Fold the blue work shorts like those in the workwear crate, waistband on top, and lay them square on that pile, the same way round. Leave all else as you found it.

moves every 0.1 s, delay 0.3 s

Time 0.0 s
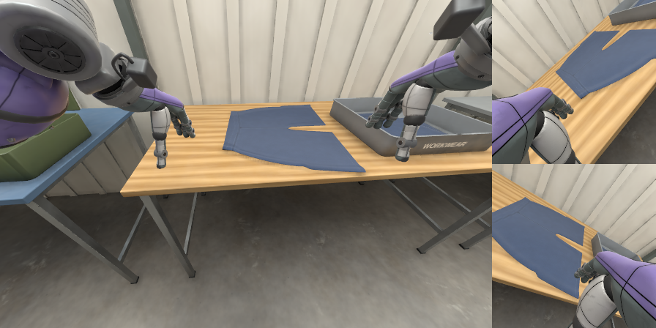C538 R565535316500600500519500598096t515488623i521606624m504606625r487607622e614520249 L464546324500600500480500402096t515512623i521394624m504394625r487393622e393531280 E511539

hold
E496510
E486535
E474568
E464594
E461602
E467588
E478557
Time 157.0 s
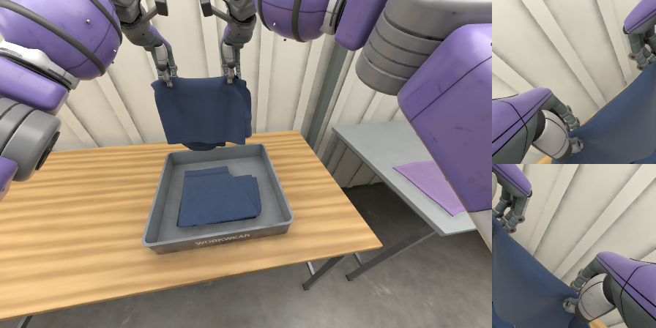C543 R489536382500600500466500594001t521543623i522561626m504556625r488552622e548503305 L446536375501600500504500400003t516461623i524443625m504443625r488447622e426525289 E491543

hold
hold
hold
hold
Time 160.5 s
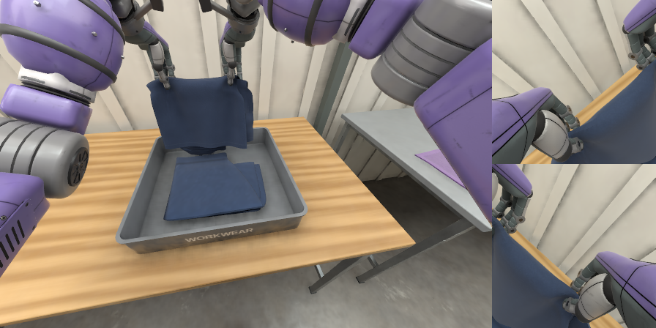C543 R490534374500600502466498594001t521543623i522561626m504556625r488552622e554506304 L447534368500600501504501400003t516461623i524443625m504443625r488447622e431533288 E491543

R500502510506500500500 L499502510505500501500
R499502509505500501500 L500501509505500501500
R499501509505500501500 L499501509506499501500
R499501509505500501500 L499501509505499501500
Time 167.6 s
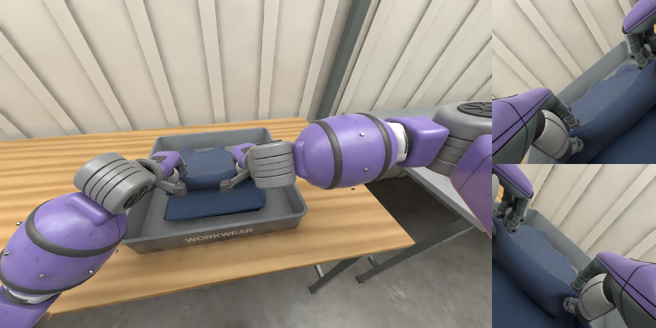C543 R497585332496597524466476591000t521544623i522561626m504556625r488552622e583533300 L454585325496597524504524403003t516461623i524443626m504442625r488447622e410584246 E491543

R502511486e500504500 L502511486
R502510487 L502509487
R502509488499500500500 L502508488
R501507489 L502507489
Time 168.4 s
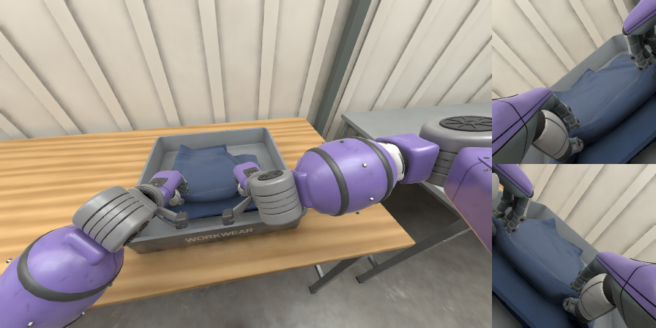C543 R499593322496597524466476591001t521543623i522561626m504557625r488552622e583538299 L456593316496597525504525403003t516461623i524443626m504442625r488447622e408588235 E491543

hold
hold
L500500499
R500500499499500500500 L500499499498500500500
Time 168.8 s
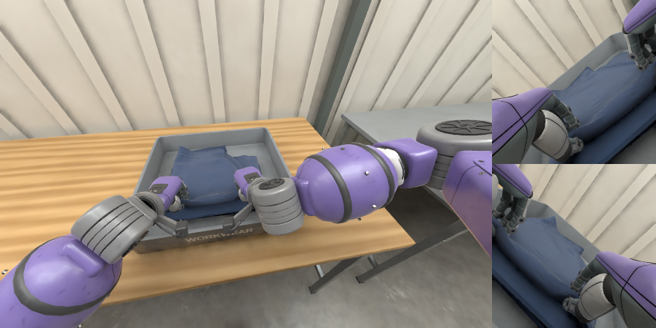C543 R499594320496597525467475591001t521543623i522561626m504557625r488552622e583539299 L456595313496597525504525403003t516461623i524443626m504443625r488447622e408588233 E491543

R500499499497500500500 L500498499497500500500
R500498499496500499500 L500497499496500500500
R500497498495500499500 L500496498495500500500
R500497497495500499500 L500496497495500500500
R500498497495500499500 L500497497495500499500
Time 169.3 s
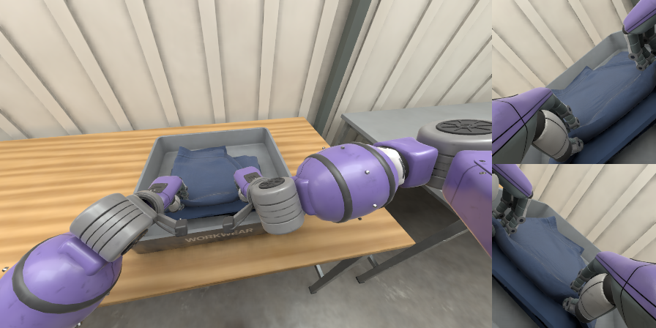C543 R499594319496597523466477591001t521543623i522561626m504557625r488552622e583539299 L456594313497597523504523403003t516461623i524443626m504443625r488447622e408588234 E491543

R500499497494500499500 L500498496495500499500e498496507
R500499496494500499500 L500499495494500499500
R501499495495500500500 L501500495495500500500
R501500495495499500500 L501500495495500499500
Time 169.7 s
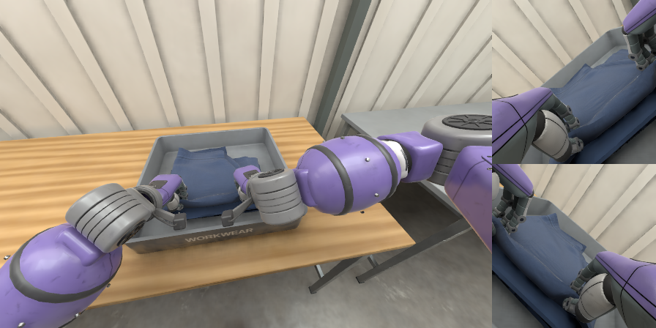C543 R499593318498599516466484593001t521543623i522561626m504557625r488552622e583537299 L456593311497599516504516401003t516461623i524443626m504443625r488447622e409587237 E491543

R501500495496500499500 L501500495496500499500
R501500496497500499500i498477491 L501500496497500499500
R500500497498500500500 L500500497498500500500
hold
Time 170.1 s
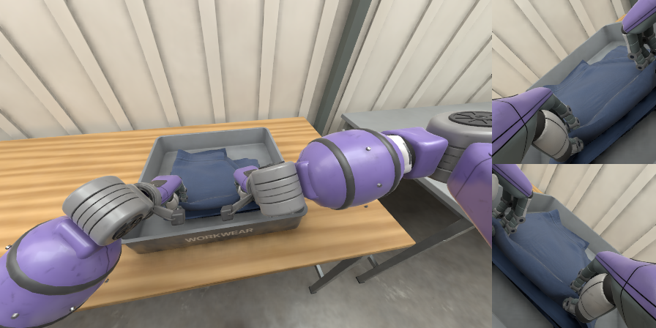C543 R499593316498600509466491593001t521543623i522561626m504557625r488552622e584536299 L457593309498600509504509400003t516461624i524443625m504443625r488447622e409586240 E491543

hold
hold
Rt499524488i500478492 Lt503472487i496517493m500509496
Rt497513495i501486495m501496499r500503500 Lt501483494i497510496m500505498r500498500
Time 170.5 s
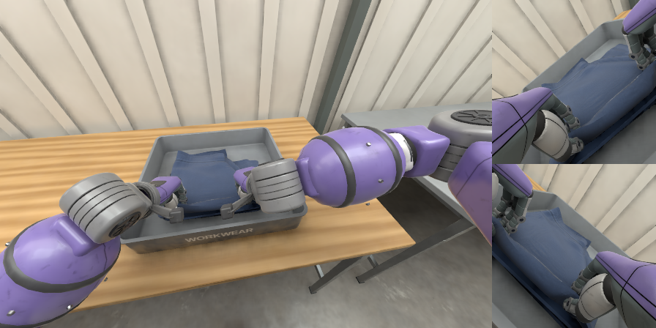C543 R500593315499600506466494594001t520543623i520561626m504556625r488552622e584535299 L457593308499600506504506400003t516461624i524443625m504443625r488447622e409586240 E491543

Rt495498500i501495498m500501500r500507500 Lt500498499i498502499m500499500r500494500
Rt495492501i501499499m500503501r500508500 Lt500505501i500498500m500497501r500493500
Rt494492501i500499499m500503500 L500500500m500498500r500494499
Rt495494500 Lt500504501m500499500r500498500
Rt497492500i500503499m500504500r500504500 Lt500505500i499496500m500496500r500496500
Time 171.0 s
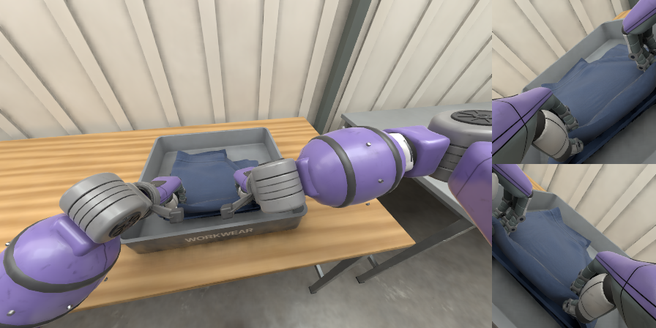C543 R500593315499600506466494594004t519540624i521560626m504557625r488556622e584536299 L457593308499600506504506400006t515463624i521441626m504442625r487443622e409586240 E491543

R500499501t499492500i500505500m500505500r500505500 L500499501t500507499i499495500m500495500r500495500
Rt501496500 Lt500505499i500497500m500497500r500497500
R500499501t502495500i500508500m500508500r500508500 L500499501t500506500i500494500m500493500r500493500
R500499501t501498500i500505500m500505500r500505500 L500499501t500502500i500496500m500496500r500496500
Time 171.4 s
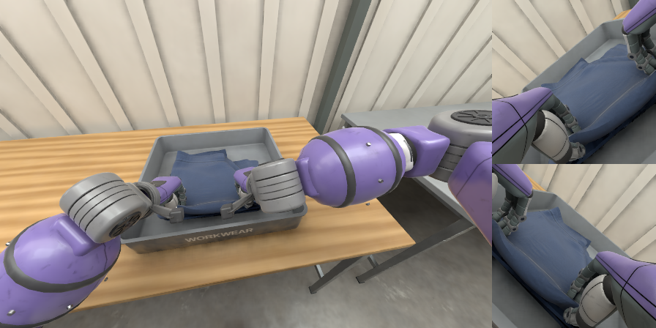C543 R500593315499600506466494594016t513530624i521561625m504561625r488562622e584536299 L457593308499600505504506400016t515469625i521438626m504438625r487438622e409586240 E491543

R500498502t501496500i500506500m500506500r500506500 L500498502t500504500i500493500m500493500r500493500
Rt500497500 Lt500503500
R500498501 L500498501
R500495500t500497500i500503500m500503500r500503500 L500496500t500503500i500498500m500498500r500498500
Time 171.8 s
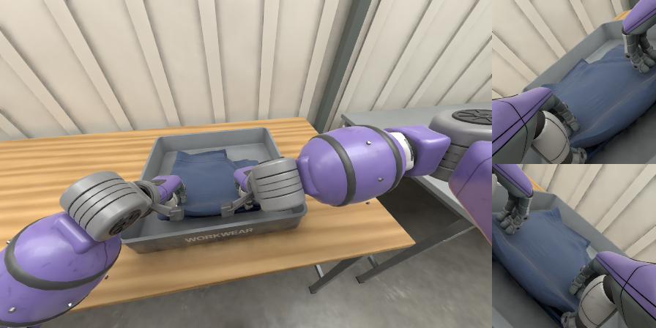C543 R500593315499600506466494594028t515525624i521568625m504568625r488569622e584535299 L457592308499600505504506400027t515475624i521433626m504432625r487432622e409586241 E491543

R500490500498500499500i500502500 L500492500499500500500
R500486500497500499500t500496500i500504500m500504500r500504500 L499488501498500499500t500503500i500497500m500497500r500497500
R500483501496500499500 L499486502497500499500
R501480502497500500500t500495500i500504500m500504500r500504500 L498484502497500499500t500504500i500496500m500496500r500496500e500490516
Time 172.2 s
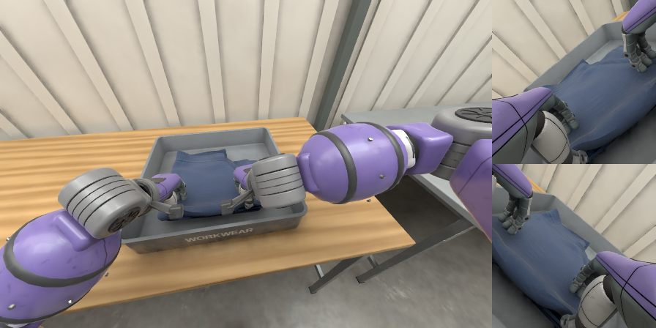C543 R500591316499600505466494594036t515522624i521572625m504572625r488573622e584535299 L457591309499600505504505400036t515479624i521428626m504428625r487427622e409586242 E491543

R502480503498500500500t500496500i500504500m500504500r500504500 L498483501497500500500i500497500m500497500r500497500e494485516
R503478503t500496500i500504500m500504500r500504500 L497482501498500500500t500504500i500497500m500497500r500496500e489480515
R505478504499500499500t500495500i500505500m500504500r500504500 L496482501t500504500i500496500m500496500r500496500e487478513
R507478504m500503500r500503500 L494482501e486478510
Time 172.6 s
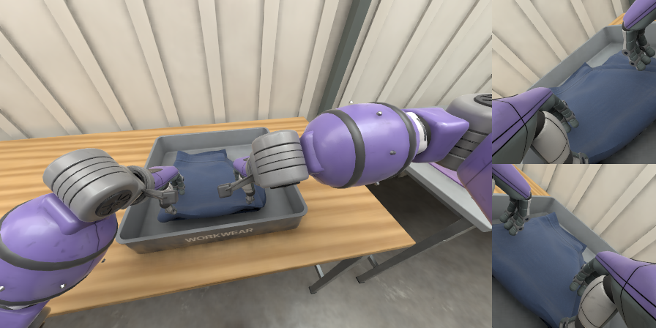C543 R500584316500600501466499594045t515517624i521577625m504577625r488577622e584530299 L456585309500600501504501400043t515482624i521424626m504424626r487424622e410583247 E491543

R510478505500500500500t500494500i500505500m500505500r500505500 L492481502t501505500i500495500m500495500r500495500e484476507
R514478506t500497500i500503500 L490481502m500497500r500497500e483475504
R517479506t500494500i500506500m500506500r500506500 L488482502t500506500i500494500m500494500r500494500e483475502
R519479507t500497500i500503500m500503500r500503500 L486483503t500503500i500497500m500497500r500497500e482475499
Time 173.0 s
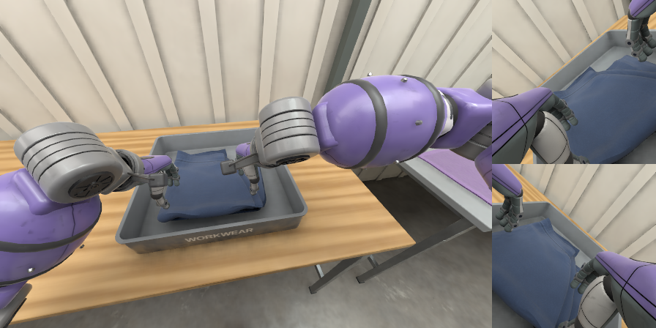C543 R502574317500600500466500594055t515512624i521582625m504581625r488582622e586525298 L454577310500600500504500400051t514486624i521420626m504420626r487420622e405575252 E491543

R521481508t501494500i500506500m500506500r500506500 L485484503t500506500i500494500m500494500r500494500e482475496
R523482509t501497500i500503500m500503500r500503500 L483484503t500504500i500497500m500497500r500497500e482475493
R523485508t500494500i500505500m500505500r500505500 L483486503t500507500i500494500m500494500r500494500e483477491
R523487508t500496500 L483488503t500504500i500497500e485480490
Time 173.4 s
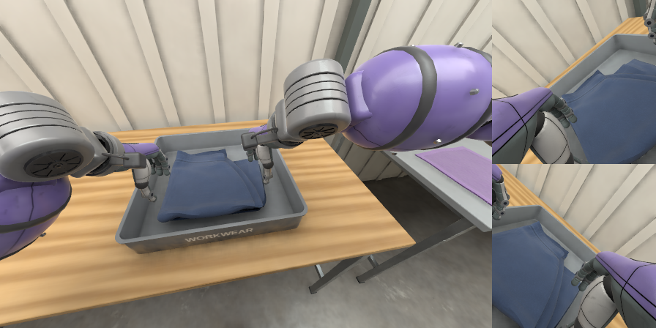C543 R509566320500600500466500594065t514507624i521587625m504587625r487587622e593521294 L449570311500600500504500400062t515491624i521415626m504415626r487414622e397564253 E491543

R522489508t500495500i500504500m500504500r500504500 L483490502t500505500i500495500m500494500r500495500
R521490508i500503500m500504500r500504500 L484491502t500504500i500496500r500496500
R519492507t500497500i500503500 L486492502t500504500i500496500m500496500r500496500
R514495505 L489495502
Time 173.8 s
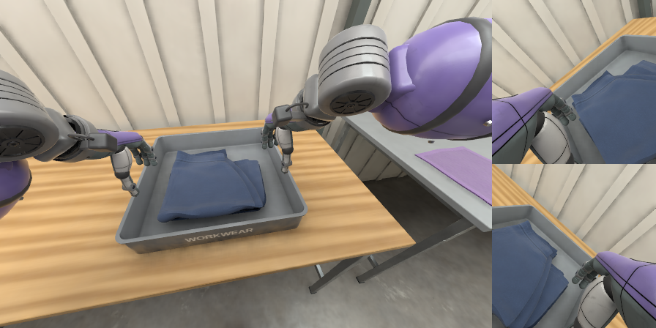C543 R518560323500600500465500594075t515502624i521592625m504592625r487592622e601519287 L443565312500600500504500400073t515498624i521409626m504409626r487408622e390555250 E491543

R507498502
R502499501
L500500500
hold
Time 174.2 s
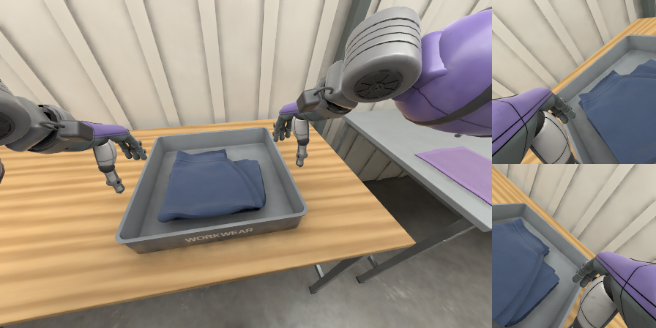C543 R526557326500600500466500594083t515498624i521596625m504596625r487596622e606519282 L437562312500600500504500400083t515502624i521405626m504404626r487404622e388552247 E491543

R496501501 L501500502499501500500
R488503505498499499500 L503501506498502500500
R480505508497497499500e483495516 L504502510497504500500
R476506510497496499500 L504503513497504500500
R474506510497496499500 L505504514497505500500
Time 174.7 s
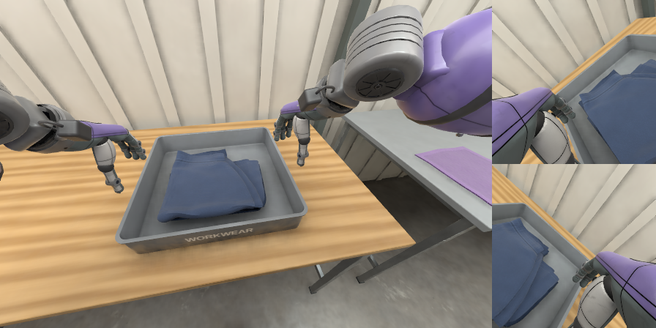C543 R525557326500600500466500594083t515497624i521596625m504596625r487596622e606519282 L437562313500600500504500400083t515502624i521405626m504404626r487404622e388552247 E491543

R473507511497497498500 L505505514497505501500
R471508512497497498500 L505505515496506501500
R470509513497496498500 L505505516496506501500
R470509513497496499500 L505506516496505500500
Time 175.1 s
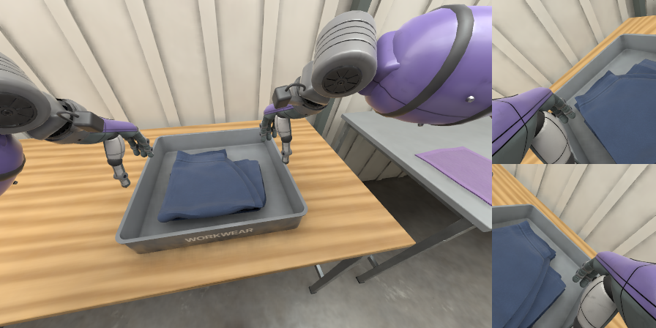C543 R517559330502600496461505592083t515497624i521596625m504596625r487596622e598518290 L439563317500600495498495400083t515502624i521405626m504404626r487404622e391553252 E491543

R470510513497496499500 L506507517497505500500
R471511513497496499500 L505508517497505500500
R471512513497496499500 L505508517497506500500
R472512513497496499500 L505509517497505500500
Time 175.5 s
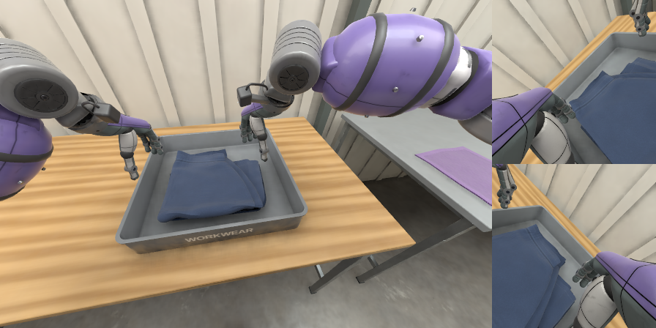C543 R504562335505599491457510590083t515497624i521596625m504596625r487596622e586518298 L441565323498599489490489401083t515502624i521405626m504404626r487404622e395553258 E491543

R475512513497497498500 L504510516497504501500
R478513512498497499500 L503511515497504501500
R480514512498498499500 L503511515498504500500
R483513512499498500500 L503511515499503500500
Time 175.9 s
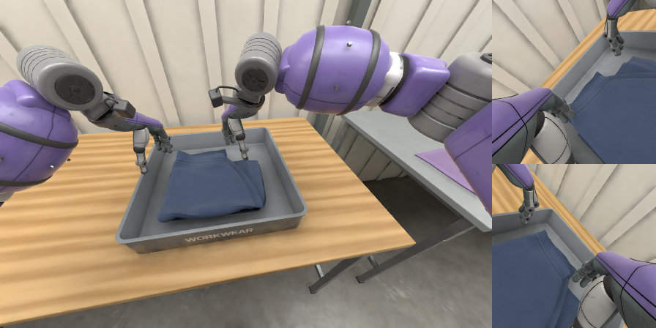C543 R492567340508599486452516586083t515497624i521596625m504596625r487596622e573520303 L443568330497599485482484403083t515502624i521404626m504404626r487404622e399553263 E491543

R486514511499498500500 L503512513499502500500
R490514510 L502513512499501500500
R493514509 L502513512
R495514508 L501513511
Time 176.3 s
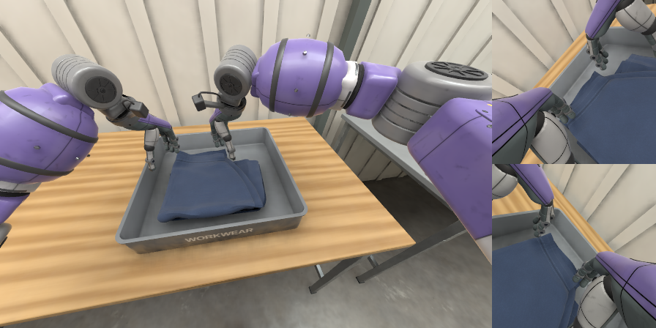C543 R484572345510598483449520584083t515497624i521596625m504596625r487596622e563523306 L444573336496598481477481405083t515502624i521404626m504404626r487404622e403554267 E491543

R497516508 L500514509
R498515507 L499515508
R498515507 L498515508
R499513507 L498514507
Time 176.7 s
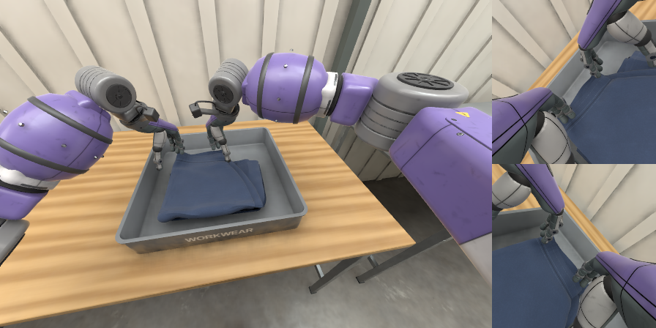C543 R480578349510598483448520583083t515497624i521596625m504596625r487596622e558526307 L445578342495598480476480405083t515502624i521404626m504404626r487404622e406555269 E491543

R499513506 L498513507
R500511504 L499512506
R499509504 L499510506
R499508504 L499509506
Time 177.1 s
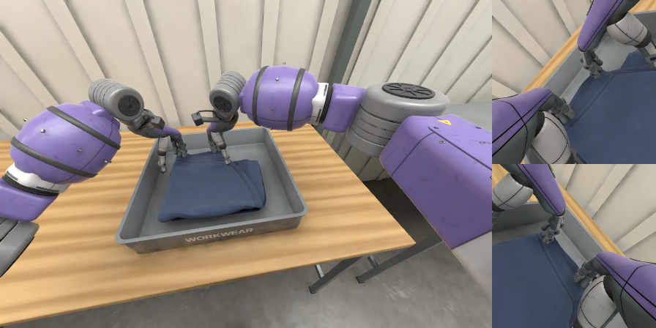C543 R480585352510598483448520583083t515497624i521596625m504596625r487596622e556529307 L444584345495598480476480405083t515502624i521404626m504404626r487404622e407557269 E491543

R499508504 L499507505
R500507503 L500506504
R500506503 L499505504
R500504502 L500504503
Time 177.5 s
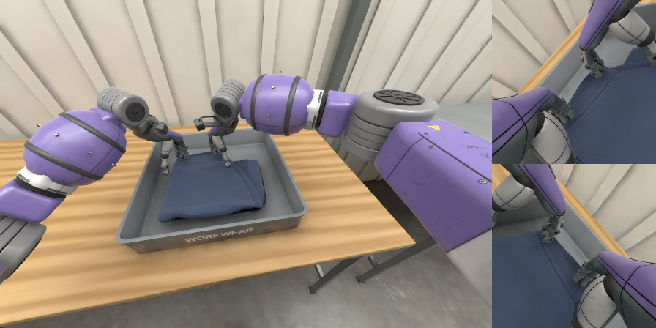C543 R479589353510598483448520583083t515497624i521596625m504596625r487596622e554532307 L444589347495598480476480405083t515502624i521404626m504404626r487404622e409558270 E491543

L500502502
hold
hold
L500500500
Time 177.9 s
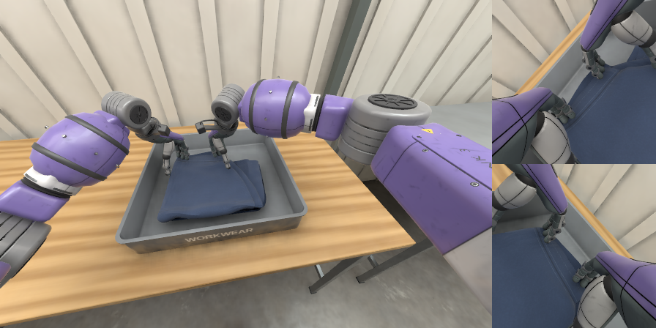C543 R479591355510598483448520583083t515497624i521596625m504596625r487596622e553533307 L443591349495598480476480405083t515502624i521404626m504404626r487404622e410559270 E491543

R500501500 L500501500
R500502500 L500502500
R500503500 L500502500
L500503499
R500502500
R501502499 L499502500
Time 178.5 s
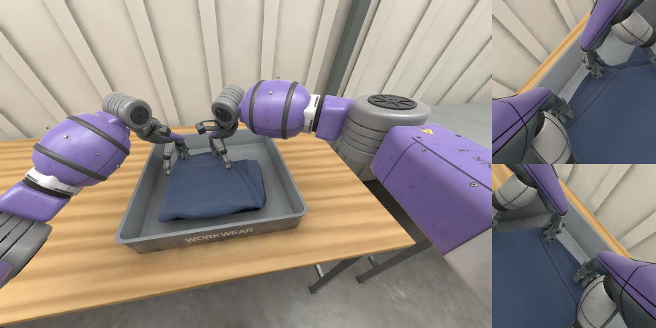C543 R479592355510598483448520583083t515497624i521596625m504596625r487596622e553533307 L443591349495598481476480405083t515502624i521405626m504404626r487404622e410559270 E491543

R501503499
R500503500 L500502500
R500503500
L500502499m501500499
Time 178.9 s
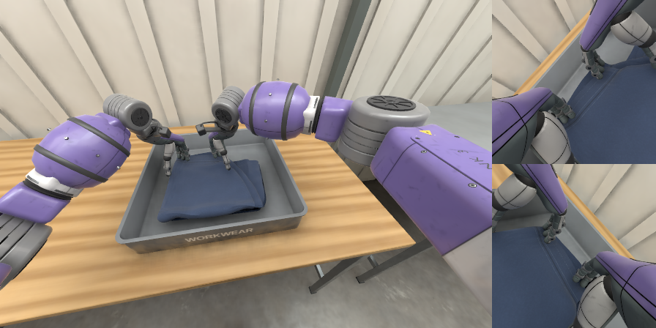C543 R479592355510598483448520583083t515497624i521596625m504596625r487596622e554534307 L443592349495598481476480405083t515502624i521404626m504404626r487404622e410560270 E491543

R501502499
R500502499
R500502500 L500502500
R500502500 Li500500499
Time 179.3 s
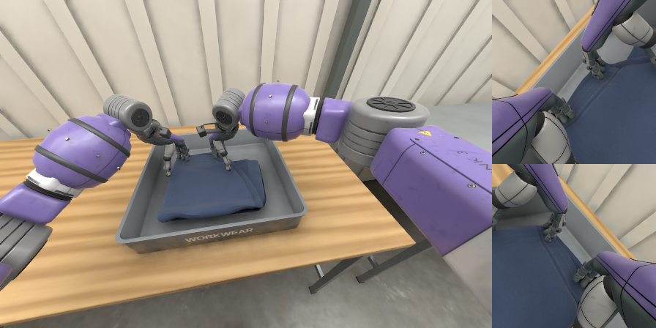C543 R479593354510598483448520583083t515497624i521596625m504596625r487596622e554534307 L443593349495598481476480405083t515502624i521404626m504404625r487404622e410560270 E491543

hold
L500502500m499500501
R500503500i499500500
Rm501501500
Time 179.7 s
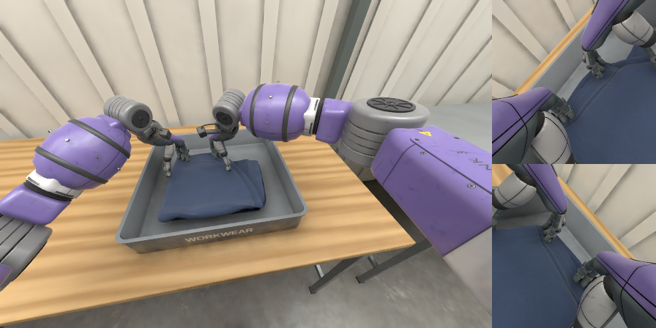C543 R479593354510598483448519583084t515497624i521596625m504596625r487596622e554534307 L443593349496598481476480405083t515502624i521404626m505404625r487404622e410560270 E491543

R500502500499500499500 L499502499
Li500500501
Rm500501501
R500503499 Lm500501501
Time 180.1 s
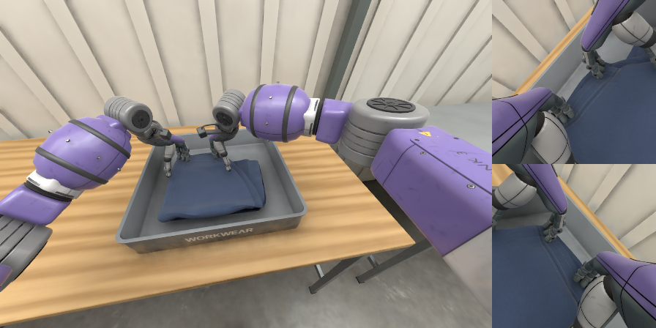C543 R479594355510598484448519583084t515497624i521596625m504596625r487596622e554534307 L443593349496598481476480405083t515502624i521404625m504404625r487404622e410560270 E491543

L500503500
Ri500499500
hold
hold
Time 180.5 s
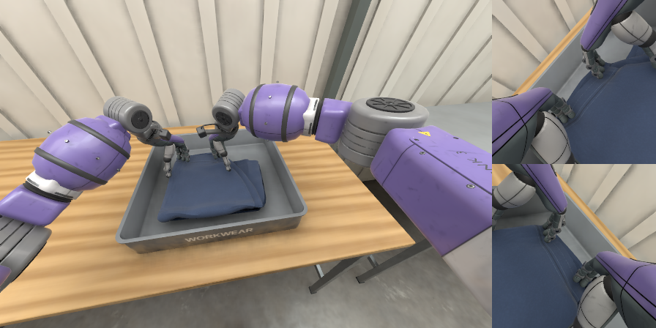C543 R479593354510598483448519583084t515497624i521596625m504596625r487596622e554534307 L443593349496598481476481405084t515502624i521404626m504404625r487403622e409560269 E491543

R501496500i501500500r500501500 L499497500m501500500
R501489500t500499500i501501500m501502500r500502500 L499492500t500501500i500499500r500499500
R500483500 L500487500
R499479500t500498500i500502500m500502499 L500484500t500501500i500499500m500499500r500499500
R500477500t500499500 L500482500
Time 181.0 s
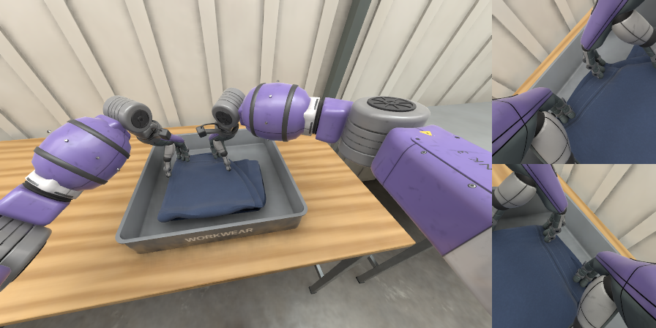C543 R480592354510598483449520583084t515497624i521596625m504597626r487597622e554534307 L443592349496598481476481405083t515502624i521404626m504404626r487403622e410560269 E491543

R500477500t500498500i500502500r500502500 L500482500t500501500i500499500m499498500r500499500
R500478500t500499500 L501482500
R500479500t500498500i500501500m500501500 L500480500t500502500i500498500m500498500r500498500
R502479499t500499500 L500480500
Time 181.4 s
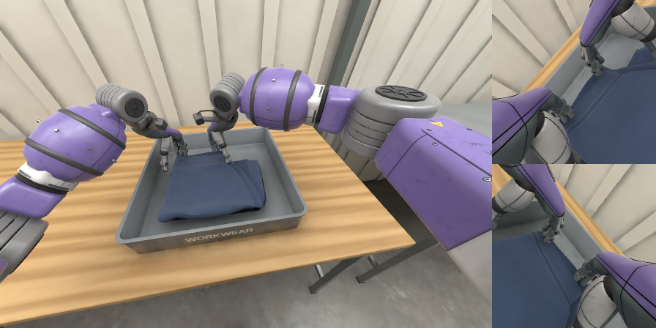C543 R480584354511598483448520583088t515496624i521598625m504599625r487598622e554530307 L443586349495598481476480405086t515504624i521403626m504403626r487403622e409557271 E491543

R505479498501501500500t500499500i500501500m500502500r500502500 L500481499t500502500i500498500m500498500r500498500
R508478497 L499480497
R511479495501502501500t500498500i500502500m500502500r500502500 L498480495501499500500t500501500i500499500m500498500r500498500
R515480494501502501500 L497480492502498500500
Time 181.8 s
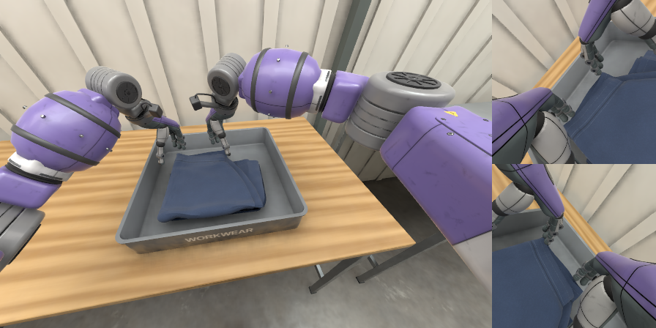C543 R480575354511598483449520583091t515493624i521600625m504599625r487600622e554526307 L443578349495598481476480405090t515506624i521401626m504401626r487401622e410554272 E491543

R518479492502503501500i500502500m500502500r500502499 L497481490502497500500t500501500i500499500m500498500r500498500
R521480491502503501500 L495481487502496500500
R523480490502503501500t500499500m500502501r500502500 L495481486502495500500t500502500i500498500m500498500r500498500
R526483488502504501500m500501500 L494481484502495500500
